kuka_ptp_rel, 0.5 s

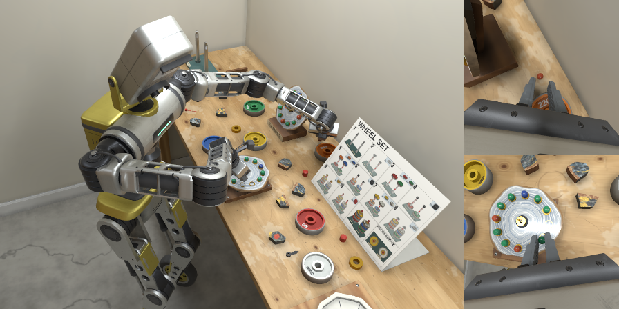R joints 97 -3 -111 109 -117 52 62, 309 156 89, 21 42 -88, 90 -44 0, 14. L joints 72 50 -85 57 -130 88 109, 512 545 58, -8 60 -80, 99 12 0, 25. Torso joints 462. Base. Camera 638 -797 1088, -27 70 -66, 93 38 2

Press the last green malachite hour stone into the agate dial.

R: PTP_REL {A1 -1.62, A2 -0.67, A3 -1.10, A4 -1.41, A5 -1.55, A6 -0.56, A7 0.09}
R: GRIP(0.0)
L: PTP_REL {A1 -1.02, A2 -0.39, A3 -0.03, A4 -2.21, A5 0.04, A6 -1.90, A7 -0.62}
